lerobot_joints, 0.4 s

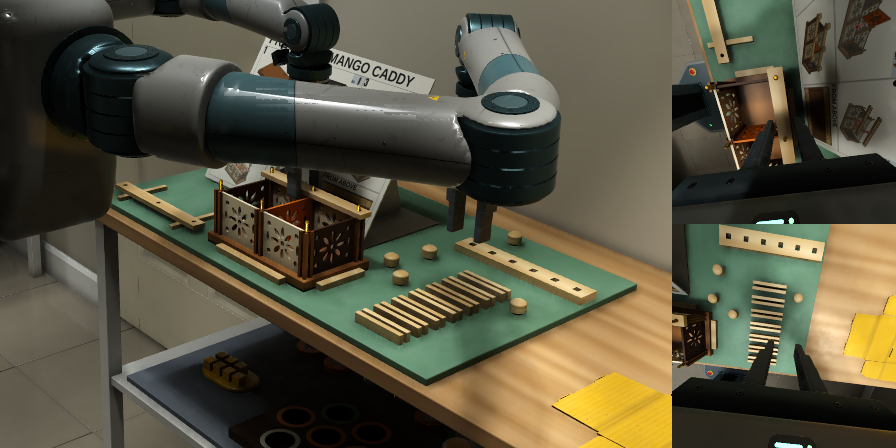R joints 93 67 -87 117 -86 95 51, 514 -386 164, 0 0 -100, -1 -100 0, 38. L joints 91 14 -92 104 90 -88 1, 528 -29 110, 0 0 -100, 100 0 0, 36. Torso joints 666. Camera -596 -1293 747, 64 67 -38, 74 -67 5
{"right_j1.pos": 93.1, "right_j2.pos": 66.8, "right_j3.pos": -86.5, "right_j4.pos": 116.6, "right_j5.pos": -86.3, "right_j6.pos": 94.9, "right_j7.pos": 50.5, "right_grip.pos": 30, "left_j1.pos": 90.8, "left_j2.pos": 13.8, "left_j3.pos": -92.5, "left_j4.pos": 104.4, "left_j5.pos": 89.8, "left_j6.pos": -87.5, "left_j7.pos": 0.8, "left_grip.pos": 28, "t1.pos": 665.9}

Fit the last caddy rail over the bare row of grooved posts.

{"right_j1.pos": 93.1, "right_j2.pos": 66.8, "right_j3.pos": -86.5, "right_j4.pos": 116.7, "right_j5.pos": -86.3, "right_j6.pos": 94.9, "right_j7.pos": 50.6, "right_grip.pos": 30, "left_j1.pos": 92.5, "left_j2.pos": 14.4, "left_j3.pos": -91.0, "left_j4.pos": 105.2, "left_j5.pos": 91.9, "left_j6.pos": -88.9, "left_j7.pos": 1.0, "left_grip.pos": 28, "t1.pos": 666.1}
